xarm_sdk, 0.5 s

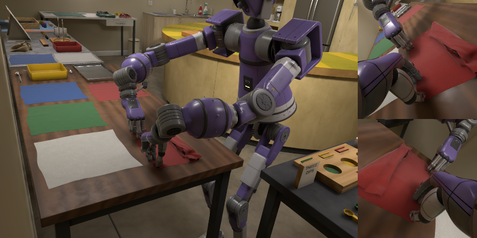R 547 -72 895, 0 0 -100, 14 99 0, 27, tips 15 25 124, 24 67 126, 6 67 125, -10 40 66. L 582 120 895, 0 0 -100, 8 100 0, 27, tips 15 -25 124, 24 -68 125, 6 -67 125, -10 -40 66. Base. Camera 1011 788 1409, -55 -72 -41, -81 58 8
right.set_servo_cartesian([547.2, -71.9, 894.9, 179.9, 0.0, 171.7])
right.set_gripper_position(236)
right.move_thumb(14.6, 25.4, 124.3)
right.move_index(23.7, 67.1, 125.5)
right.move_middle(6.2, 67.1, 125.2)
right.move_ring(-9.8, 40.0, 66.0)
left.set_servo_cartesian([582.1, 120.0, 894.7, -179.8, 0.2, 175.6])
left.set_gripper_position(242)
left.move_thumb(15.0, -25.4, 124.1)
left.move_index(23.6, -68.4, 125.3)
left.move_middle(6.4, -67.2, 125.1)
left.move_ring(-9.9, -40.2, 66.0)
base.move(0.0, 0.0, 0.0)

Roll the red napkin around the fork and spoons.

right.set_servo_cartesian([548.0, -66.1, 891.0, 180.1, -0.1, 171.7])
right.set_gripper_position(96)
right.move_thumb(14.6, 32.2, 124.4)
right.move_index(23.8, 57.0, 125.8)
right.move_middle(6.2, 57.8, 125.3)
right.move_ring(-9.8, 40.3, 65.8)
left.set_servo_cartesian([581.5, 114.3, 889.9, -180.0, 0.0, 175.6])
left.set_gripper_position(112)
left.move_thumb(14.9, -32.1, 124.2)
left.move_index(23.7, -59.8, 125.4)
left.move_middle(6.4, -57.6, 125.2)
left.move_ring(-9.9, -40.4, 65.2)
